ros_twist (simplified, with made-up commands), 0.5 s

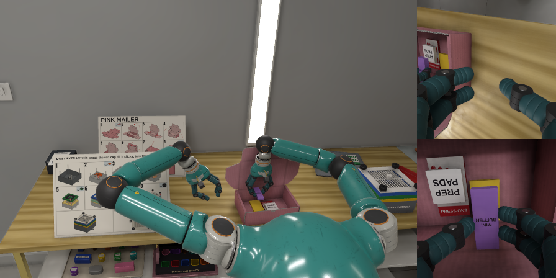R 525 -6 91, 4 0 -100, -7 100 0, 22, tips 0 -20 145, 12 19 146, -12 19 146. L 445 204 150, 4 -50 -87, -7 86 -50, 26, tips 0 22 145, 12 -21 146, -12 -21 146. Base. Camera -565 352 944, 87 -11 -48, -11 -99 3

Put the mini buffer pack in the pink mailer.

right_twist: {linear: {x: 0.000, y: 0.000, z: -0.111}, angular: {x: 0.00, y: 0.00, z: 0.00}}
right_gripper: {position: 0.007}
right_thumb: {thumb_x: 0.000, thumb_y: 0.000, thumb_z: 0.000}
right_index: {index_x: 0.000, index_y: 0.000, index_z: 0.000}
right_middle: {middle_x: 0.000, middle_y: 0.000, middle_z: 0.000}
left_twist: {linear: {x: 0.000, y: 0.000, z: 0.000}, angular: {x: 0.00, y: 0.00, z: 0.00}}
left_gripper: {position: 0.026}
left_thumb: {thumb_x: 0.000, thumb_y: 0.000, thumb_z: 0.000}
left_index: {index_x: 0.000, index_y: 0.000, index_z: 0.000}
left_middle: {middle_x: 0.000, middle_y: 0.000, middle_z: 0.000}
cmd_vel: {linear: {x: 0.000, y: 0.000}, angular: {z: 0.000}}
